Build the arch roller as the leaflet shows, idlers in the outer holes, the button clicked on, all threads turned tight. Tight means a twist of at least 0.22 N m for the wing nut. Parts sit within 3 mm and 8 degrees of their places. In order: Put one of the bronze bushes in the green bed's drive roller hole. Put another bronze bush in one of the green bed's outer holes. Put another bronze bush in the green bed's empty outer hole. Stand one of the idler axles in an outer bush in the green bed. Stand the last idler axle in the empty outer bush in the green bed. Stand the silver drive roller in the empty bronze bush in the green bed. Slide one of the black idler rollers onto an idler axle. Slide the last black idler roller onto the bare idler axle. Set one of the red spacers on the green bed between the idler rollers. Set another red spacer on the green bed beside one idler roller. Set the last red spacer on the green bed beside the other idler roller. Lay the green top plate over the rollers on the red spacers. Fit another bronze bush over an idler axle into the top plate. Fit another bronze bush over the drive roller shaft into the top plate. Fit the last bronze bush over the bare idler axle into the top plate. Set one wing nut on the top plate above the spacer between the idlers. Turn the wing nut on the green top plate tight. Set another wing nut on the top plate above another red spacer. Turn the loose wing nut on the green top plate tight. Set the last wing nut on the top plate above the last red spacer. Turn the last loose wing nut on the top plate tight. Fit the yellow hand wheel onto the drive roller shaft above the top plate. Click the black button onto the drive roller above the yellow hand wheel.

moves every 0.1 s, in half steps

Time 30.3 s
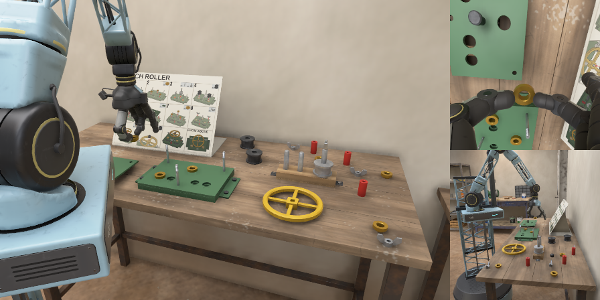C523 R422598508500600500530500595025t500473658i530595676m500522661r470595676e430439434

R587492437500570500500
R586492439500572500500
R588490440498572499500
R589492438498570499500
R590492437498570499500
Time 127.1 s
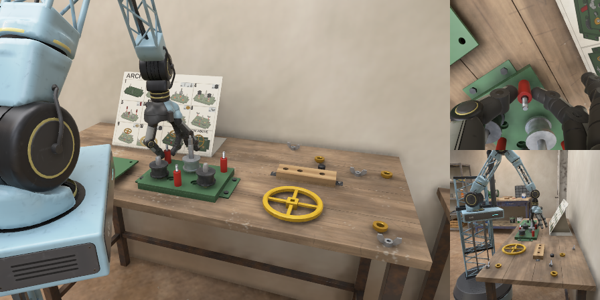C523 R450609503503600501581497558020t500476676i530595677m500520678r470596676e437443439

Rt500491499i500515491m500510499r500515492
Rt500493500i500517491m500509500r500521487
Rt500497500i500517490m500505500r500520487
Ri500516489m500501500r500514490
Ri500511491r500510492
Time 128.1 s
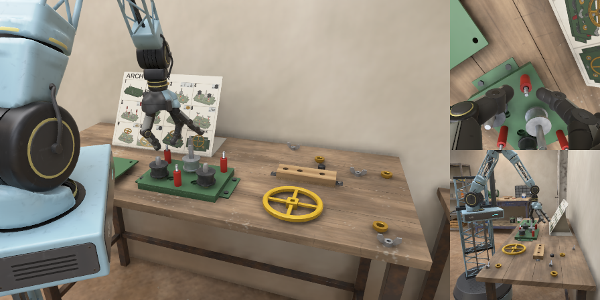C523 R448598502503600502579497561035t500470676i530624657m500528678r470621660e436438432

R444448493500456500500i500501500
R429470491497438501500
R426486492497432501500
R429494491497430501500
R432500490497430501500
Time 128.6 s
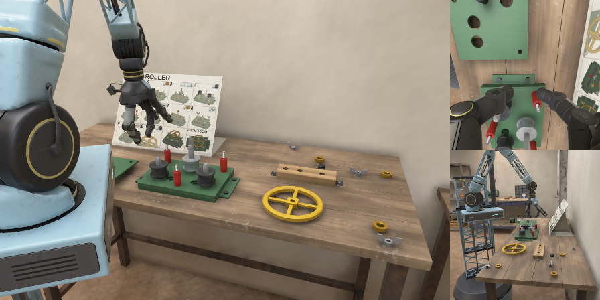C523 R430592500502600502532498595035t500470676i530625657m500528678r470621660e433434425

R433504491499432502500
R435506492499432502500
R438506492497430501500
R437508493497432501500
R437510493499432502500
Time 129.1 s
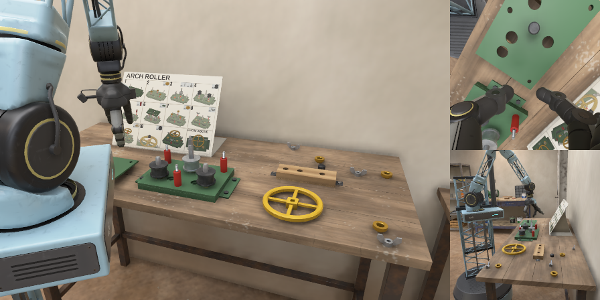C523 R413594498500600501469499595035t500470676i530625657m500528678r470621660e433435426

R433510491500432500500
R433510491500434500500
R432512493498436499500
R437512493498444499500
R441512494500454500500
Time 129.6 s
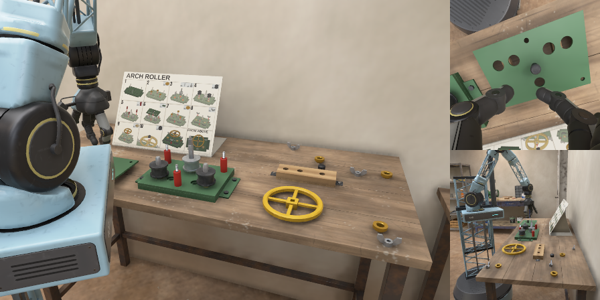C523 R395597496501600500422500563035t500470676i530625657m500528678r470621660e432437431

R450516494499464502500
R465518496499476502500
R479518497500486500500
R490514497
R498508499
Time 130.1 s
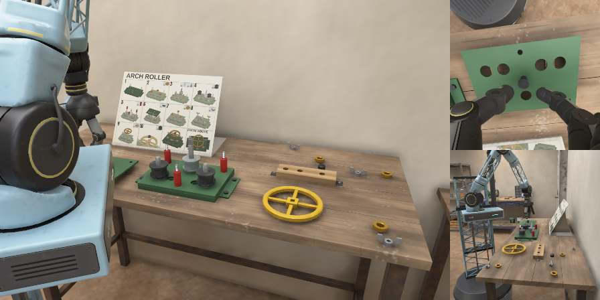C523 R389601495501600500413500549035t500470676i530625657m500528678r470621660e430440437

R502504501
hold
hold
hold
R502518497
R505536496
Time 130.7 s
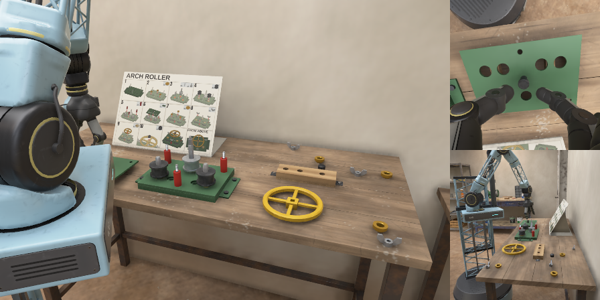C523 R389603495500600500413500550035t500470676i530625657m500528678r470621660e430441438

R504546498
R501542498
R499530497
R501518498
R500508500
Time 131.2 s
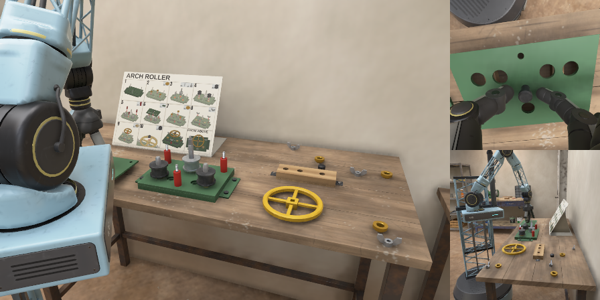C523 R389612495500600500413500550035t500470676i530625657m500528678r470621660e428446444

R500502500
hold
hold
Rt500502500m500499500r500503497
Rt500505500m500495500
hold
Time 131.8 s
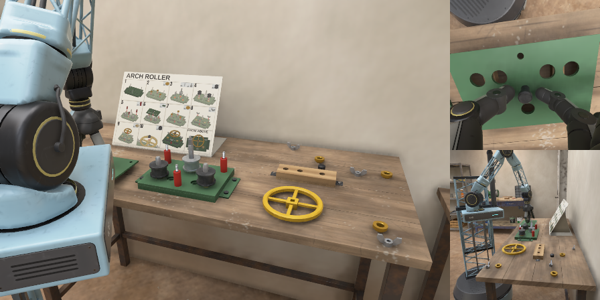C523 R389612495500600500413500550030t500473676i530625657m500526678r470620661e428446445

Rt500505500r500504496
Rt500505500m500495500
Rt500505500
Rt500505500m500496500
Rt500505500m500495500
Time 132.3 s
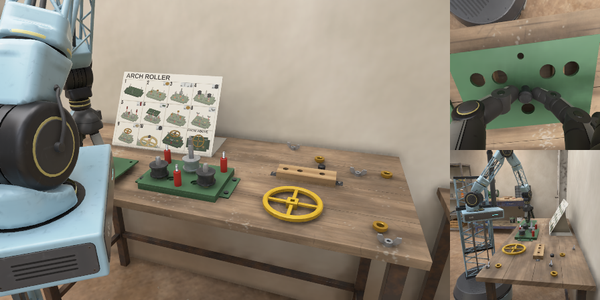C523 R389612495500600500413500550018t500479676i530625657m500520678r470620661e428446445

Rt500499500
Rt500499500m500495500
Rt500510496i500498502m500486494r500503497
Rt500521491i500495505m500472486r500499500
Rt500529486i500492507m500461477r500496503
Ri500492507m500463478r500494504
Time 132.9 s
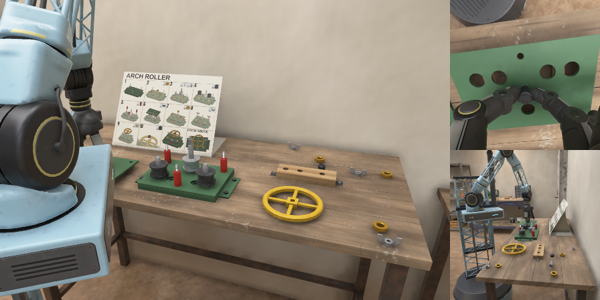C523 R389613495500600500413500550010t500482675i530619662m500515677r470614666e428446445

Rt500527487i500492506m500462479r500495503
Ri500491506r500497502
R500496500500500500500i500493505
Ri500492505r500502498
R500488500i500492505
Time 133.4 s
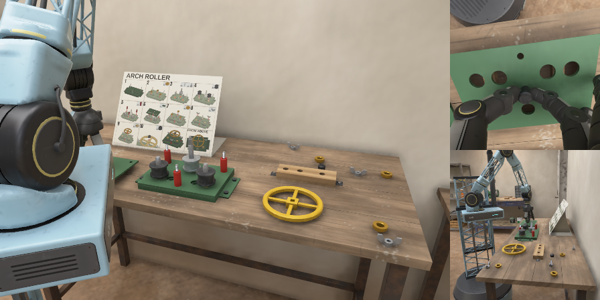C523 R389613495500600500413500550010t500482675i530607670m500516677r470604673e428446445

R500480500
R500472500i500495503m500462478
R499462497
R504436498
R514420496
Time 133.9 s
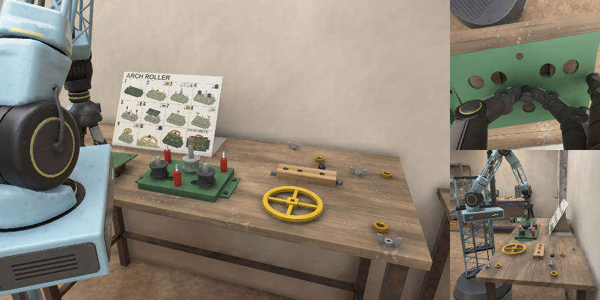C523 R390604495500600500413500550010t500483675i530601674m500517678r470602674e430443440

R533408491
R552406486
R575410483
R592424477
R604440477
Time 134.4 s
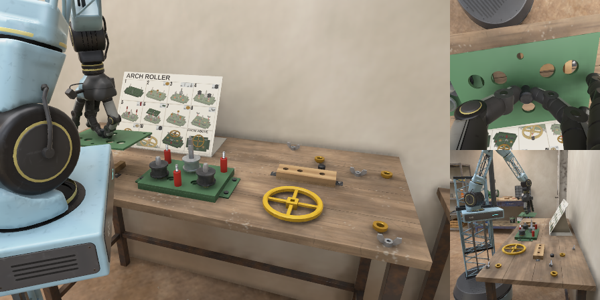C523 R407584491500600500413499550010t500483675i530601674m500517678r470602674e437432418

R611452476
R614464476
R615470474499500497500
R615474474
R615476474
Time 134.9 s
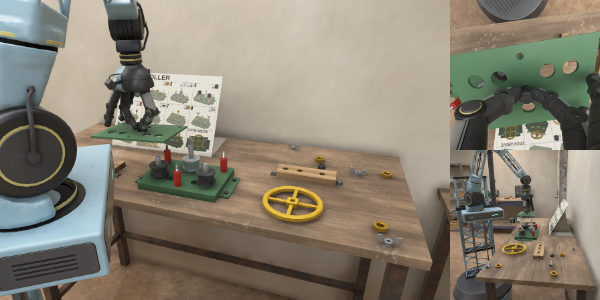C523 R437578484500600500413500550010t500483675i530601674m500517678r470602674e442427403

R613480473
R612480475
R601482478
R585486480
R565494484
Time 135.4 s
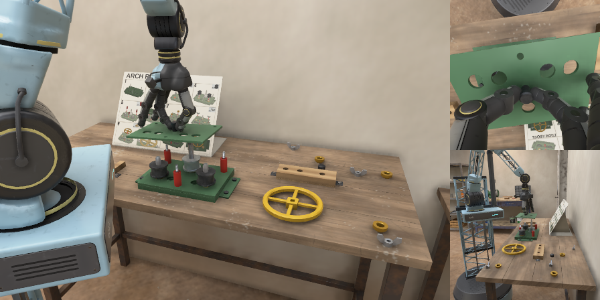C523 R463576479500600500413499550010t500483675i530601674m500517678r470602674e447427396

R544500488
R522502494
R505502499
hold
R498492499
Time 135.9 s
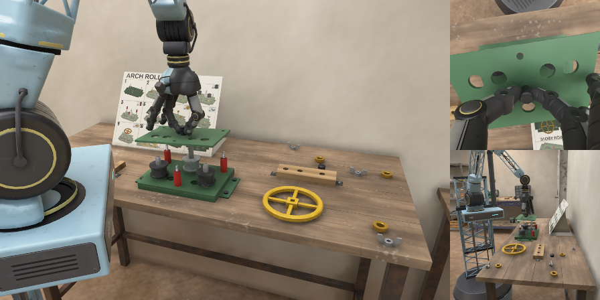C523 R468579478500600500413500550010t500483675i530601674m500517678r470602674e451428397

hold
hold
R499496497506502501500
R500500496512504503500
R501502494512504503500
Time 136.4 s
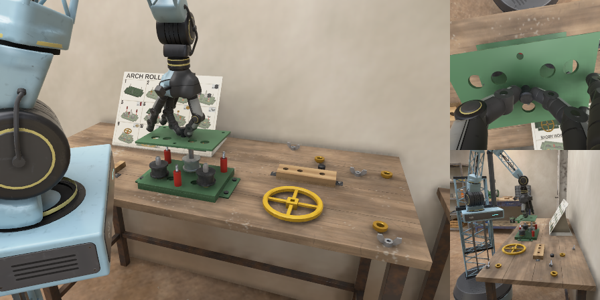C523 R468580477499600505414497551010t500483675i530601674m500517678r470602674e451427396

R500502496511502502500
R499506497
R500508500
R500512500
R500512500
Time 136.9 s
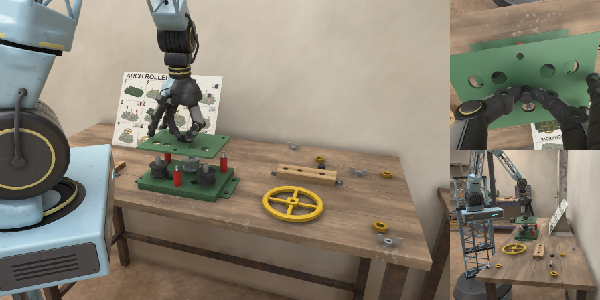C523 R468586477499600508414495551010t500483675i530601674m500517678r470602674e453428397

R499512497
R498514499
R498516499
R498514499
R499510497
